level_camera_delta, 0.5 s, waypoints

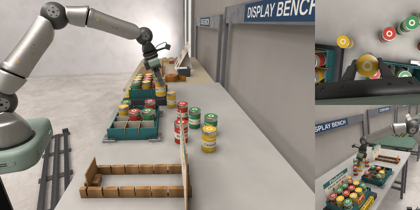R -1 268 1000, 28 96 5, 17 1 -99, 51. Base. Camera 449, -2 36 93, 100 5 0

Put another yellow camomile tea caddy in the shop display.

R386508475499525500490 B500500500
